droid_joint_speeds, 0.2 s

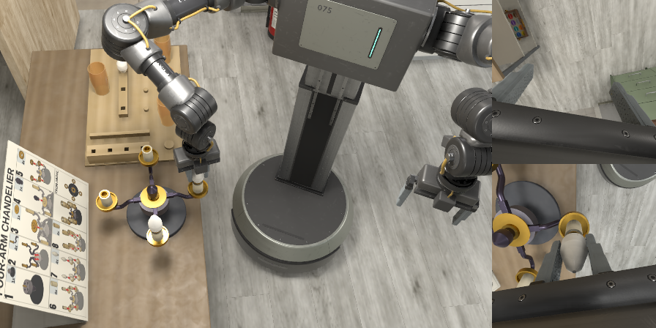R joints 95 36 -111 111 -72 -3 124, 478 -255 197, 0 0 -100, -64 77 0, 34. L joints 133 34 -123 105 -75 32 155, 506 291 445, 0 0 -100, 0 100 0, 110. Torso joints 896. Base. Camera 1109 33 1369, -52 -13 -85, -34 94 6

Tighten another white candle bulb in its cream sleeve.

[0.11, -0.02, -0.14, 0.01, 0.10, 0.06, 2.08, 0.74, 0.02, -0.02, 0.00, -0.03, -0.02, 0.03, -0.02, 0.00, -0.013, 0.000, 0.000, 0.00]
